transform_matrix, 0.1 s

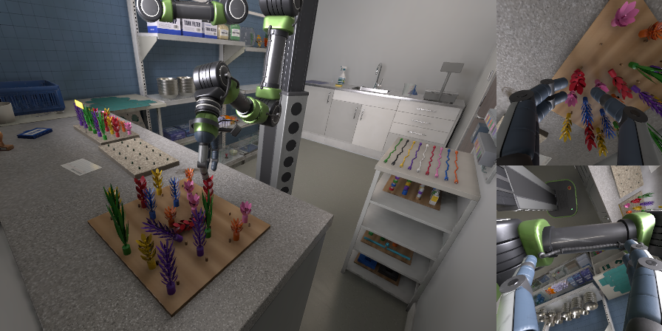R 258 -222 1550, 0 0 -100, 100 0 0, 126, tips 0 -75 146, 12 74 147, -12 74 147. L 413 481 1029, 0 0 -100, 49 87 0, 34, tips 0 26 146, 12 -25 146, -12 -25 146. Base. Camera 558 1020 1324, -40 -80 -45, -91 41 6
right matrix: 0.000 1.000 -0.002 0.258 1.000 0.000 -0.001 -0.222 -0.001 -0.002 -1.000 1.550; gripper: 0.126; thumb: 0.000 -0.075 0.146; index: 0.012 0.074 0.147; middle: -0.012 0.074 0.147
left matrix: -0.873 0.487 -0.002 0.413 0.487 0.873 -0.002 0.481 0.001 -0.002 -1.000 1.029; gripper: 0.034; thumb: 0.000 0.026 0.146; index: 0.012 -0.025 0.146; middle: -0.012 -0.025 0.146
base: 0.000 0.000 0.000

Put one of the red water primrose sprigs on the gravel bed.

right matrix: 0.000 1.000 -0.001 0.258 1.000 0.000 0.000 -0.222 0.000 -0.001 -1.000 1.550
left matrix: -0.873 0.487 -0.001 0.413 0.487 0.873 -0.002 0.482 0.000 -0.002 -1.000 1.007; gripper: 0.025; thumb: 0.000 0.021 0.146; index: 0.012 -0.019 0.147; middle: -0.012 -0.019 0.147
